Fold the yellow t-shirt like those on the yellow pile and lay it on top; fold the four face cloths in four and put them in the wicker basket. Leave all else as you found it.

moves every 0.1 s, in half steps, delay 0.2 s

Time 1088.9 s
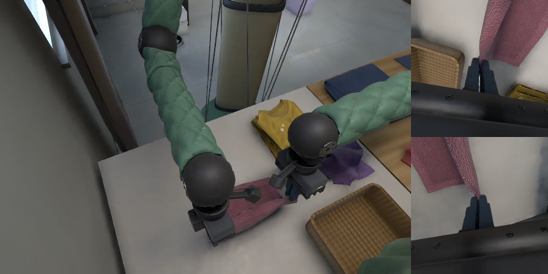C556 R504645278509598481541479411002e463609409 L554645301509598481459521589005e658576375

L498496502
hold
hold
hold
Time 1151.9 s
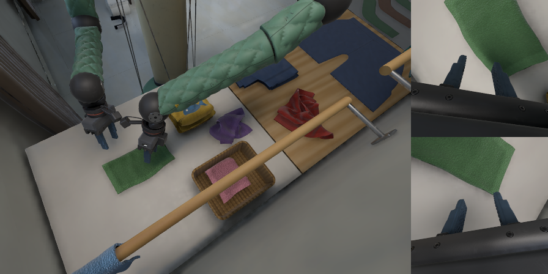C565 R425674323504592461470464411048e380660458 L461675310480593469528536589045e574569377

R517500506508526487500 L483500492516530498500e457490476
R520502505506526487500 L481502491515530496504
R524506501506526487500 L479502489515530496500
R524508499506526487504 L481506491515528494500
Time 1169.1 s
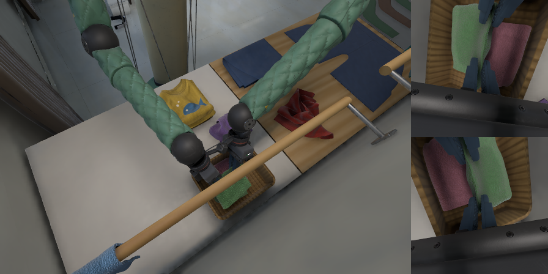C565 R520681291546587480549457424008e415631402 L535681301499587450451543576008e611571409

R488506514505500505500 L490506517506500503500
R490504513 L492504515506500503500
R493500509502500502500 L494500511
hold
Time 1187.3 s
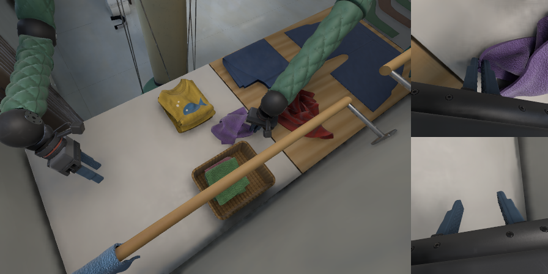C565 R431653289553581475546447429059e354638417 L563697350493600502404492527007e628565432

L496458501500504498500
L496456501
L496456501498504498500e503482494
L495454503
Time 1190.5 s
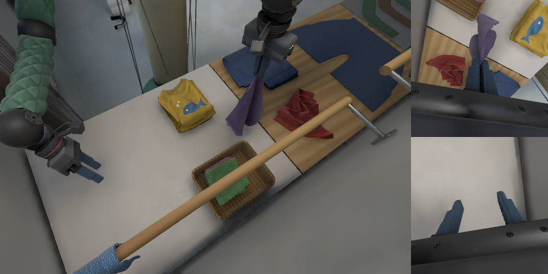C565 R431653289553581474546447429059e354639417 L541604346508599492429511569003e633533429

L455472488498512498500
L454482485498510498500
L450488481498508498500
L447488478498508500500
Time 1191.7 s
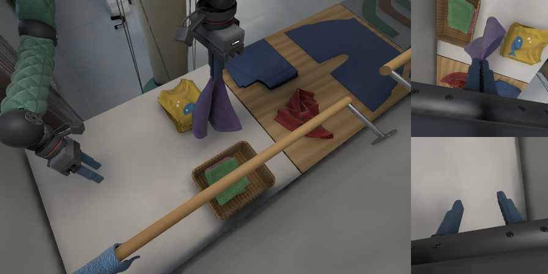C565 R430653289553581474546447429059e354639417 L511595332509599487443516581003e615530402

L449496477498504500500
L453496477
L455498477
L456500480e453500459
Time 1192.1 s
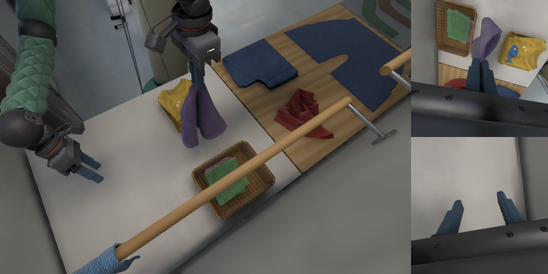C565 R431653289553581474546447429059e354639417 L499595326509599486446517583003e605531391

L458504480e455500461
L458502482e455506463
L462504483
L464504485
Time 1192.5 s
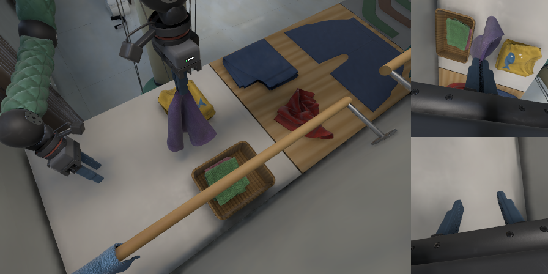C565 R431653289553581474546447429059e354639417 L491596321509599486446517583003e597531385

L466508485
L468504485
L472502486
L475502488
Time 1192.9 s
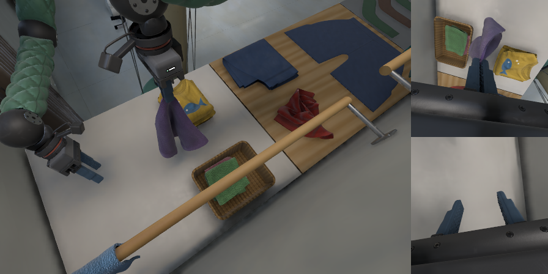C565 R430653289553581474546447429059e354639417 L483598317509599486446517583003e591533380

L485502494
hold
hold
hold
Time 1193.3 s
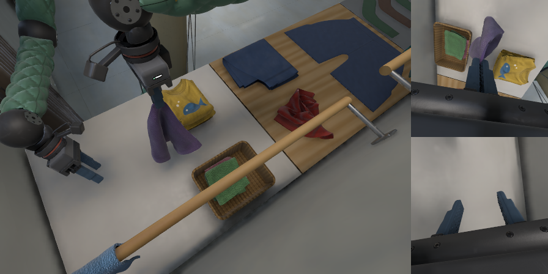C565 R430653289554581474546447429059e354639417 L479599315509599486446517583003e588533378

L500496502
hold
hold
hold
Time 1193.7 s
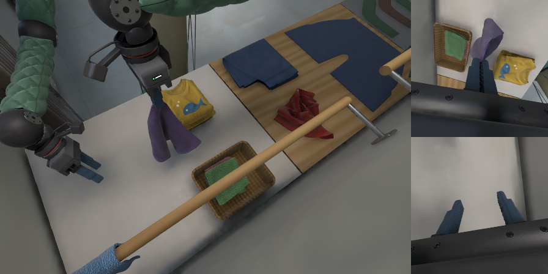C565 R430653289553581474546447429059e354639417 L480599314509599485446517583003e588533378

hold
hold
hold
hold
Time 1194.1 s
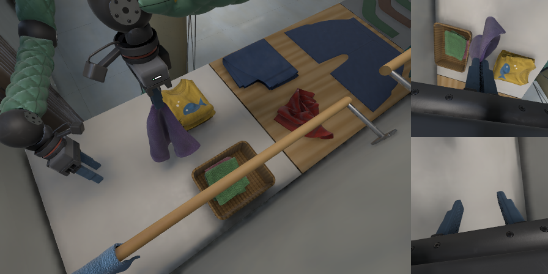C565 R430653289553581474546447429059e354639417 L479599314509599485446517583003e588533378

hold
hold
hold
hold
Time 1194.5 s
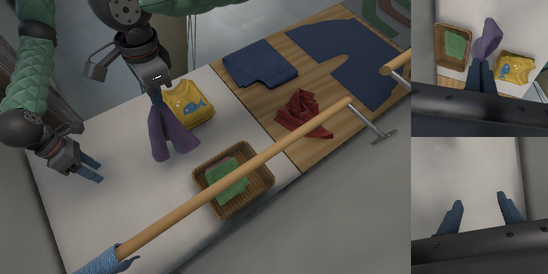C565 R430653289553581474546447429059e354639417 L479598314509599485446517583003e588533378

hold
hold
hold
hold
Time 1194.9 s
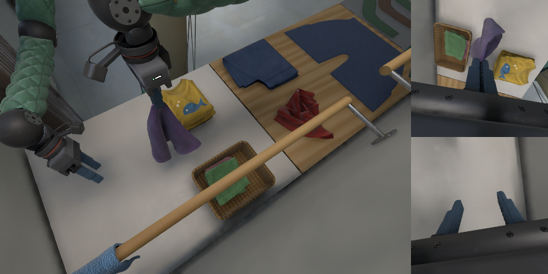C565 R430653289553581474546447429059e354639417 L479599314509599485446517583003e588533378

hold
hold
hold
hold
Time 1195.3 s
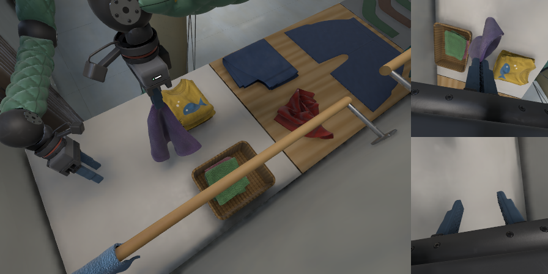C565 R430653289553581474546447429059e354639417 L479599314509599485446517583003e588533378

hold
hold
hold
hold
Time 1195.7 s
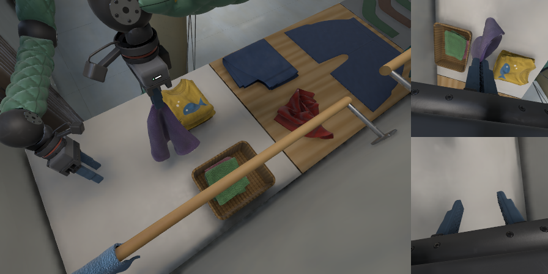C565 R430653289553581474546447429059e354639417 L479599314509599485446517583003e588533378

hold
hold
hold
hold
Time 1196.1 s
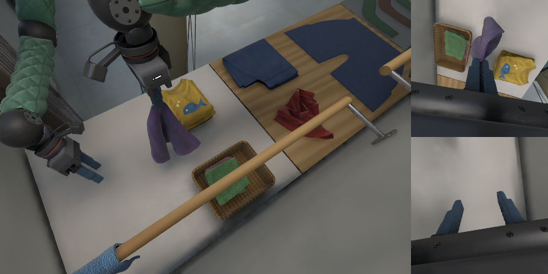C565 R430653289553581474546447429059e354639417 L479599314509599485446517583003e588533378

hold
hold
hold
hold
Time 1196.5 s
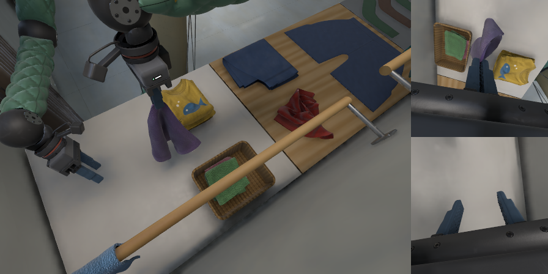C565 R430653289553581474546447429059e354639417 L479599314509599485446517583003e588533378

hold
hold
hold
hold
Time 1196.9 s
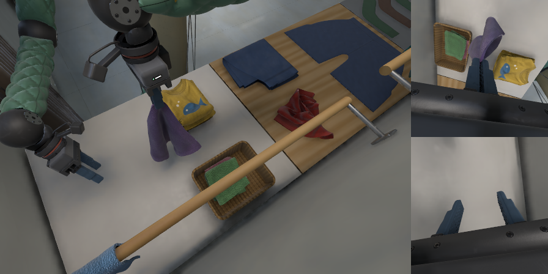C565 R430653289553581474546447429059e354639417 L479599314509599485446517583003e588533378

hold
hold
hold
hold
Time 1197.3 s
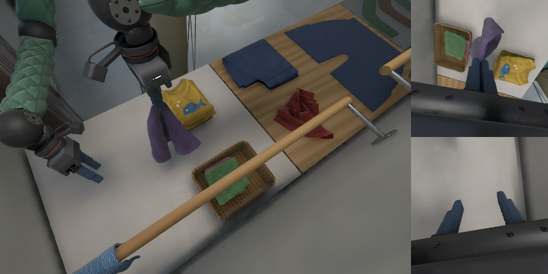C565 R430653289553581474546447429059e354639417 L479599314509599485446517583003e588533378

hold
hold
hold
hold
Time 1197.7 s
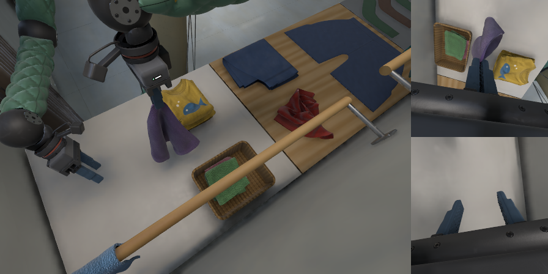C565 R430653289553581474546447429059e354639417 L479599314509599485446517583003e588533378

hold
hold
hold
hold
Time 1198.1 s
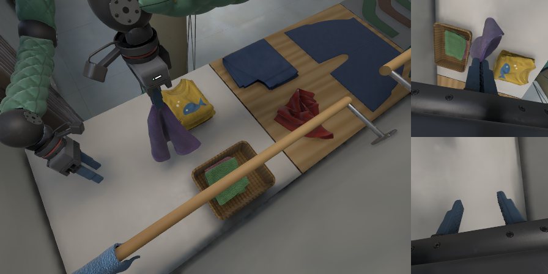C565 R430653289553581474546447429059e354639417 L479599314509599485446517583003e588533378

hold
hold
hold
hold
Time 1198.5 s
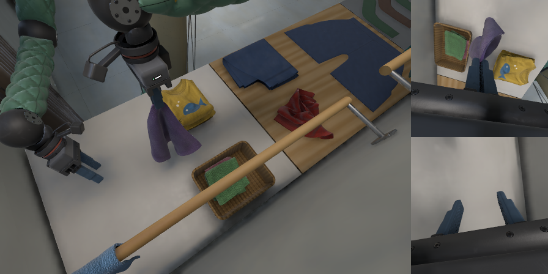C565 R430653289553581474546447429059e354639417 L479599314509599485446517583003e588533378

hold
hold
hold
hold
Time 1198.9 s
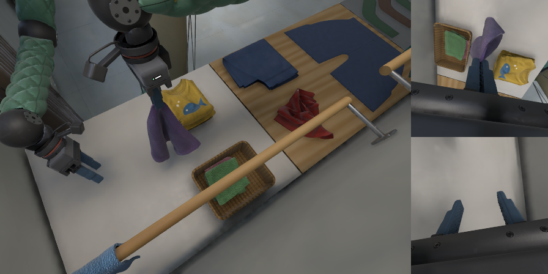C565 R430653289553581474546447429059e354639417 L479599314509599485446517583003e588533378

hold
hold
hold
hold
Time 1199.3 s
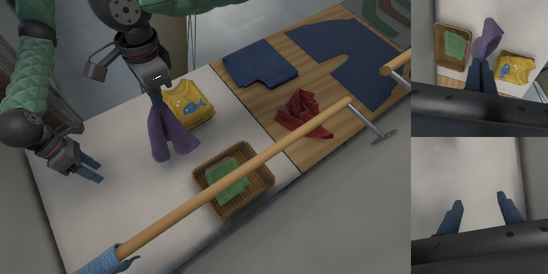C565 R430653289553581474546447429059e354639417 L479599314509599485446517583003e588533378

hold
hold
hold
hold
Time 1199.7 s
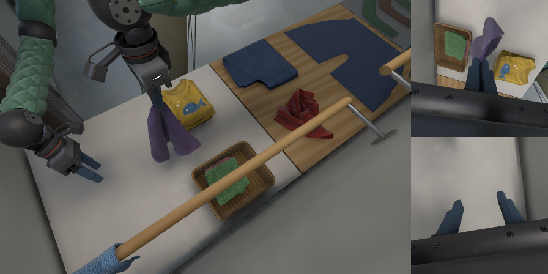C565 R430653289553581474546447429059e354639417 L479599314509599485446517583003e588533378

hold
R499494506500506498500 L498496500
R501492508501512496500 L497496495500496500500
R501492510503516492500 L497496492500494500500
R501490510503518490500 L497498490500492500500
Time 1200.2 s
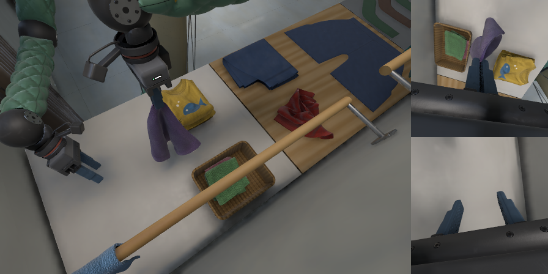C565 R430653289553580474545447428059e354639418 L479598314509599485446517583003e588533378

R501490510503518490500 L495498489500492500500
R502490512503520492500 L495496489500492500500
R503488510503522490500 L496496487500492500500
R504488513502524488500 L496496485500490500500
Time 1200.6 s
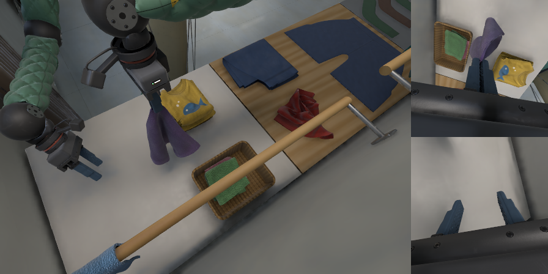C565 R431652291555578469533446422059e356642422 L479599312510599486442517580003e586534377

R504490513504524488500 L494498485500490500500
R508490513504524488497 L494496485500490500500
R507490511504526488497e540516520 L496498485500488500500
R507490511504526488500e544518520 L496498483500488502500
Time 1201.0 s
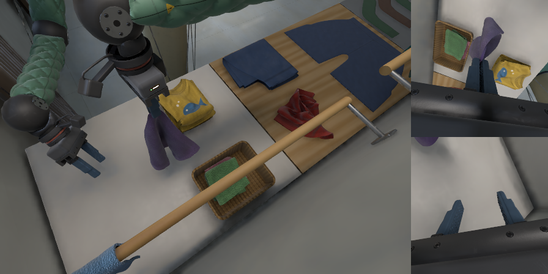C565 R432650293554574461513447416059e360647429 L478599308511599487436517575003e583534375

R510492512504528488500 L496498483500488502500
R508492511504530486500 L494496483500488500500
R510494512504526486500 L494496483500488500500
R508496511506526485500 L493496481500488500500e476502486
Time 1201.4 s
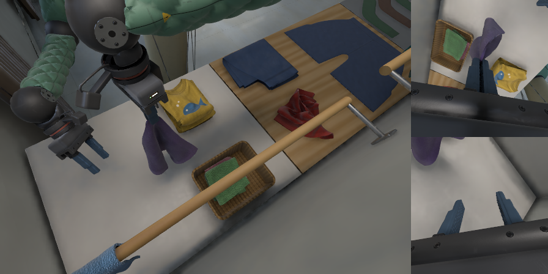C565 R433649295553571454495449414056e366651434 L477599304511599488431516571003e581535374

R511496510509524481500 L495498481500488500500e476500486
R513498510509522479500 L495496481500486500500
R515498508509520477500 L494496483500488500500
R517498508509518477503 L493496481500488502500
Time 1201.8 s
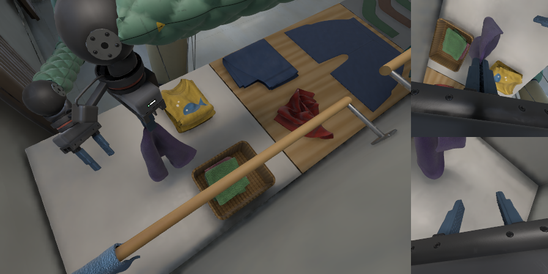C565 R436648297552567447470456415056e377655442 L476599300512599490424516564003e577534371

R515498506511518477500 L494498483500488502500
R515496506511518479500e555502508 L494498483500488500500
R515496506509518479500 L494496485500488500500
R517496506509518479500 L494496485500490500500
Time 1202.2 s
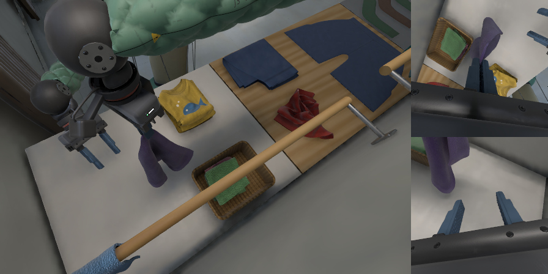C565 R439648298555563445453469418059e387657446 L475599295512599491419515557003e574534370

R518498505509516481500 L494498485500490500500
R516496502509516481500 L494496485500490500500
R516498502508516483500 L494496487500490500500
R514498502506514483500 L495496489500490500500
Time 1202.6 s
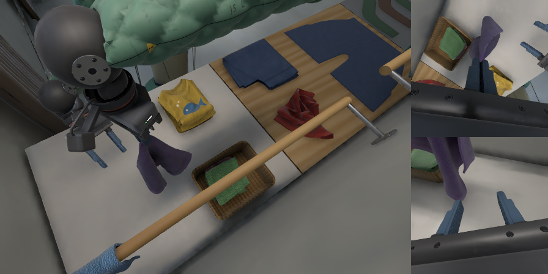C565 R443648299557558442440482422059e397658450 L475599291512599493415514551003e571535368

R514498504506512485500 L495496489500492500500
R514498504506512485500 L493496489500492500500
R512496502506512487500 L493496491500494500500
R510498501506510489500 L495496491500494500500
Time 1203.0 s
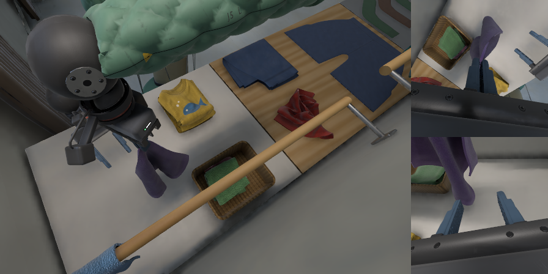C565 R446648299558555440432492428059e403658452 L474599289513599494412514546003e569535367

hold
R502496502500502498500
hold
hold
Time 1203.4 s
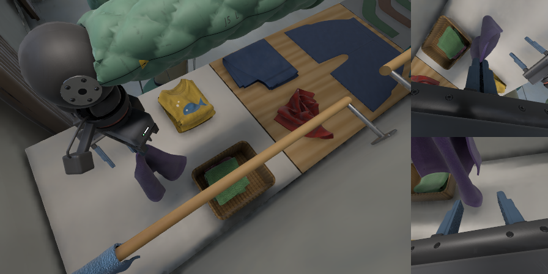C565 R448649299558553438427500432059e409658454 L474599287513599494411514543003e567535367

hold
hold
R498498502
hold
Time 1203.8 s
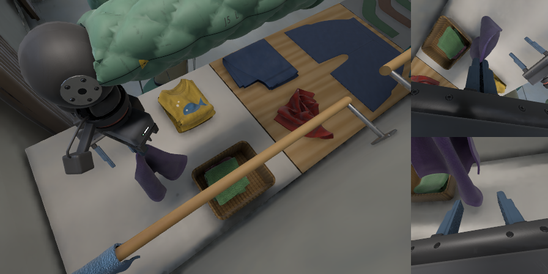C565 R448648299557553438426500432059e409658454 L474598287513599494411514543003e567535367

hold
hold
hold
hold
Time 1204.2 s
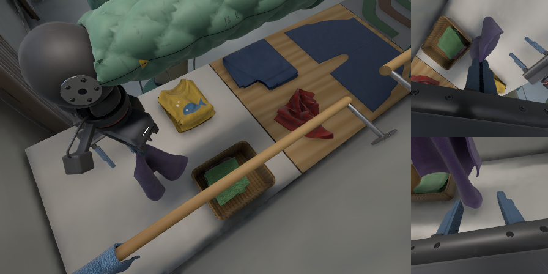C565 R448648299557553438426500432059e409658454 L474599287513599494411514543003e567535367

hold
hold
hold
hold
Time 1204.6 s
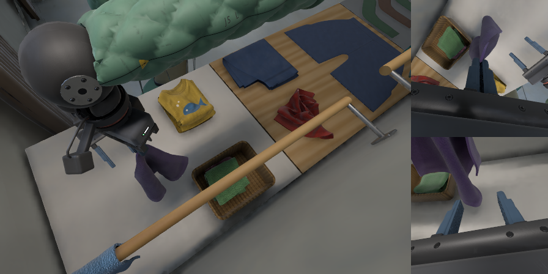C565 R448648299557553438426500432059e409658454 L474598287513599494411514543003e567535367

hold
hold
hold
hold
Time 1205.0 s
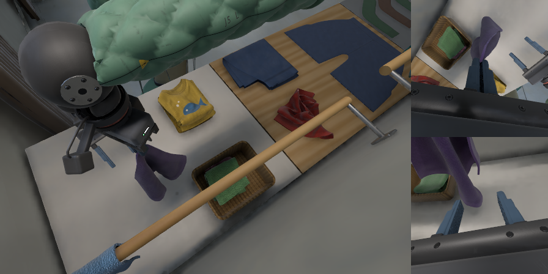C565 R448648299557553438426500432059e409658454 L474598287513599494411514543003e567535367

hold
hold
hold
hold
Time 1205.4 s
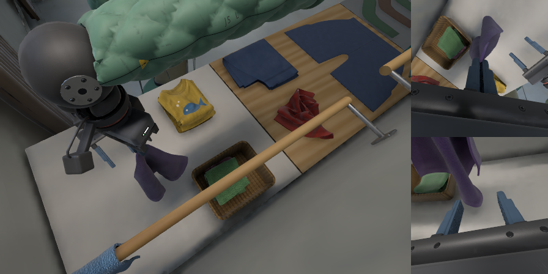C565 R448648299557553438426500432059e409658454 L474598287513599494411514543003e567535367

hold
hold
hold
hold
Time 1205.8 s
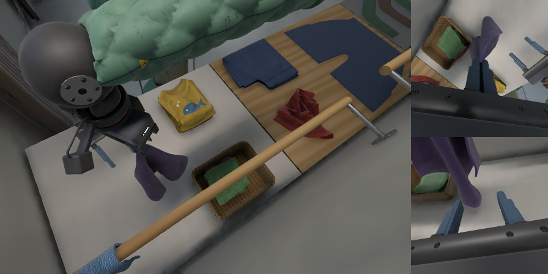C565 R448648299557553438426500432059e409658454 L474598287513599494411514543003e567535367

hold
hold
hold
hold
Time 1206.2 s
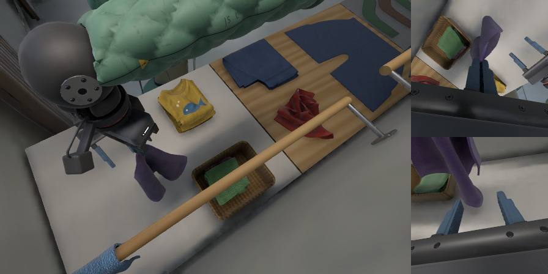C565 R448648299557553438426500432059e409658454 L474598287513599494411514543003e567535367

hold
hold
hold
hold
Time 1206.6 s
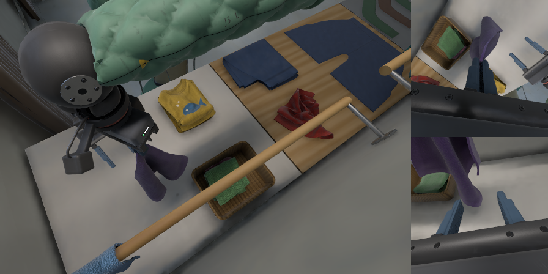C565 R448648299557553438426500432059e409658454 L474598287513599494411514543003e567535367

hold
hold
hold
R500496498500498500497e503494478
R503494492500494500493e498492469
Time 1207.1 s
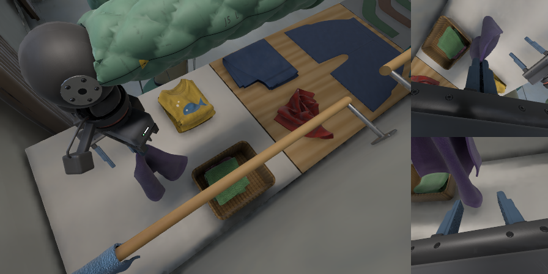C565 R448648299557553438426500432059e409658454 L474598287513599494411514543003e567535367

R506494489500492500500
R506496487500490500495
R508496485500490500500
R508494483500488500495
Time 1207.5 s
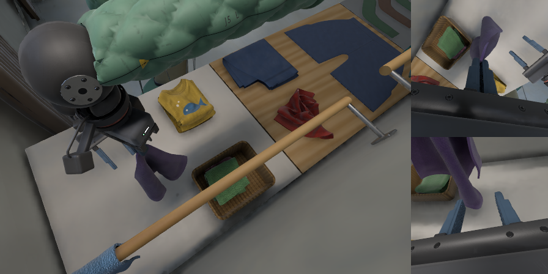C565 R449648297560553440429500429047e409657451 L474598287513599494411514543003e567535367

R511494481500488500500
R511496481500488500494
R513496480500486500500
R515496480500486500494
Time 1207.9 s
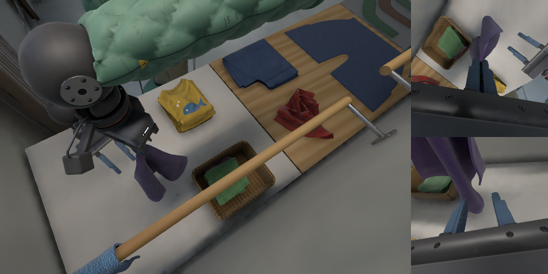C565 R452648292565553445435500424036e406656445 L474599287513599494411514543003e567535367

R515496480500486500500
R515496480498488498500
R517500480498492500500
R521504483
